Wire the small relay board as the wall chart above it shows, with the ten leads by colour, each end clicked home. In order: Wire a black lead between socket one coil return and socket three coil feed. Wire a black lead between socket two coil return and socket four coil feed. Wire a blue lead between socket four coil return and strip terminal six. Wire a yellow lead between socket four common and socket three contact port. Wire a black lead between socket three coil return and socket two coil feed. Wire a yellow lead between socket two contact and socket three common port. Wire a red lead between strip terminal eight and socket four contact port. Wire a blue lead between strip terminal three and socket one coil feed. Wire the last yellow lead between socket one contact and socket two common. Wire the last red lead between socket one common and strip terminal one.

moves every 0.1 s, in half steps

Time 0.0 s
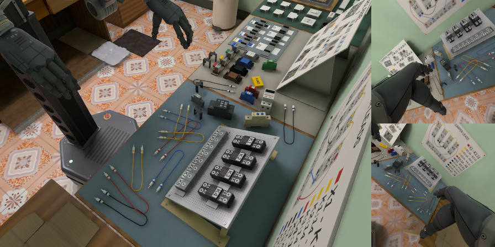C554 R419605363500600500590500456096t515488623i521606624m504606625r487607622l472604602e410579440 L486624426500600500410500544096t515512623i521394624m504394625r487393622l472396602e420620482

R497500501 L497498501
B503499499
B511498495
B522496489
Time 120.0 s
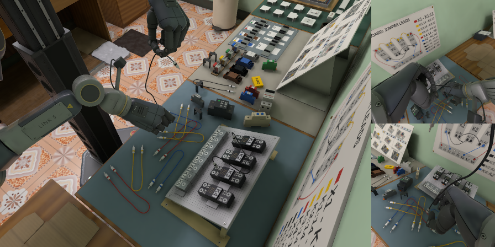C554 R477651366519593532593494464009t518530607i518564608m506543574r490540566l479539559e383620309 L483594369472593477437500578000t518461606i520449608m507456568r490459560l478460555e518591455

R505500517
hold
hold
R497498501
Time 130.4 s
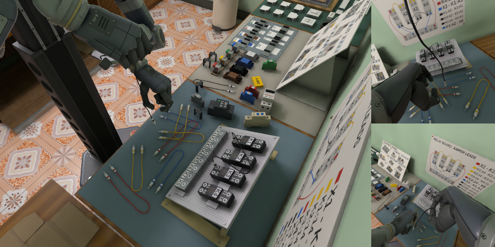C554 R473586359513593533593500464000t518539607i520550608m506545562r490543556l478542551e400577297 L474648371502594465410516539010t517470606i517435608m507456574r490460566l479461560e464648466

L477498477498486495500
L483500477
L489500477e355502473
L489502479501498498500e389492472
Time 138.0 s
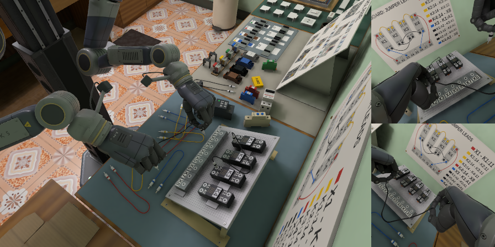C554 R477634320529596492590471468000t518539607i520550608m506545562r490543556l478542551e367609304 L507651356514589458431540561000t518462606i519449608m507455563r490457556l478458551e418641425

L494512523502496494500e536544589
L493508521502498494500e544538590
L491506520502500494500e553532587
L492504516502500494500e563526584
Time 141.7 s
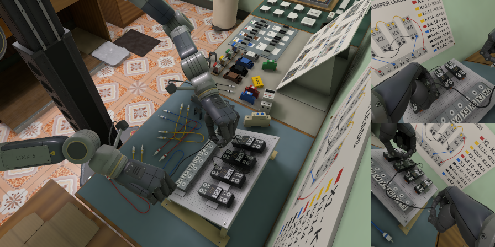C554 R482657309534592479587461471000t518539607i520550608m506545562r490543556l478542551e364622313 L520652340504585448444545570000t518462606i519449608m507455563r490457556l478458551e491635462

R503508499 L505518498500500500500
hold
hold
hold
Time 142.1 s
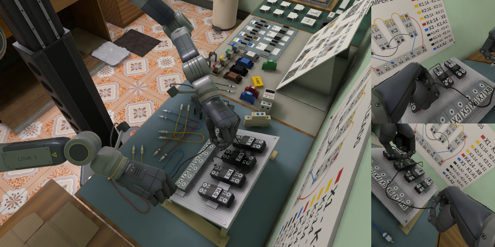C554 R482657309534592479587461471000t518539607i520550608m506545562r490543556l478542551e364623313 L520654340504586448444545570000t518462606i519449608m507455563r490457556l478458551e491635462

L499498502
hold
L502500501503500503500
L502500501509498505500
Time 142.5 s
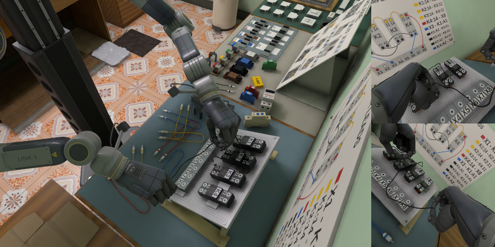C554 R482657309534592479587461471000t518539607i520550608m506545562r490543556l478542551e364623313 L521654340503586450444543571000t518462606i519449608m507455563r490457556l478458551e492635461

L502500501512498507500e526478488
L502500501511498506500
L502500501
hold
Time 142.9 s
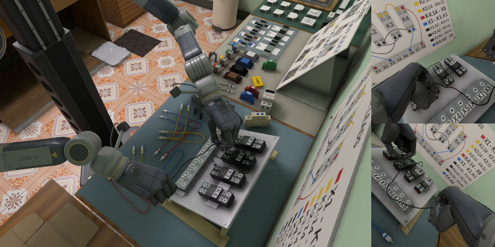C554 R482657309534592479587461471000t518539607i520550608m506545562r490543556l478542551e364623313 L521654340501589455441537572000t518462606i519449608m507455563r490457556l478458551e495632459

L499498502500500500500
hold
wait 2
L499500502
L499504502
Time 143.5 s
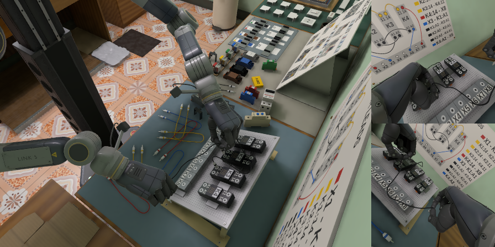C554 R482657309534592479587461471000t518539607i520550608m506545562r490543556l478542551e364623313 L521655340501589455441536572000t518462606i519449608m507455563r490457556l478458551e496632459

L500506500
L502508501
L502508501
R499500502
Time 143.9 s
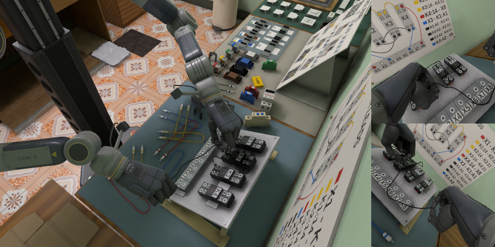C554 R482657309534592479587461471000t518539607i520550608m506545562r490543556l478542551e364623313 L522656340501589455441537572000t518462606i519449607m507455563r490457556l478458551e495632459

hold
hold
hold
L502510501t501486492i503513491l500500501
L504516499t502483490i504516489
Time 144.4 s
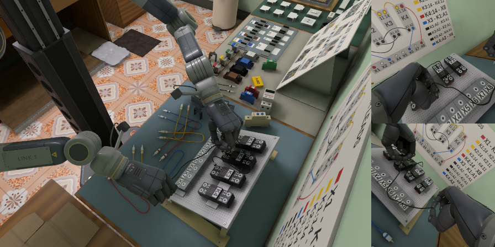C554 R482657309534592479587461471000t518539607i520550608m506545562r490543556l478542551e364623313 L522656340501589455441537572000t518462606i519449607m507455563r490457556l478458551e495632459

L504518499
L505520498
L507524498
L510530497
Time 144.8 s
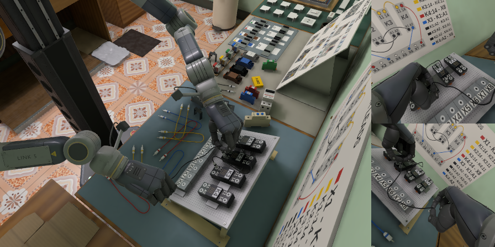C554 R482657309534592479587461471000t518539607i520550608m506545562r490543556l478542551e364623313 L522657339501589454442538572000t519461605i519450606m507455563r490457556l478458551e495632459

L510534497504498501500
L510534497
L511536498
L511540498i503515491
